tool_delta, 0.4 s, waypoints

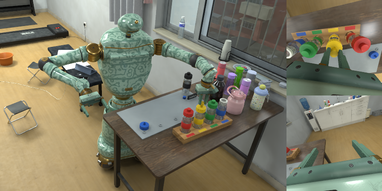R -206 864 1170, 55 30 -78, -82 1 -57, 110. L 413 866 1313, 0 100 -1, -98 0 -19, 24. Base. Camera 1840, 3 54 84, 100 -6 0

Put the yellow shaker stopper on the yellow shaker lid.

R500499501501500500500 L500501510500499500476 B500500500
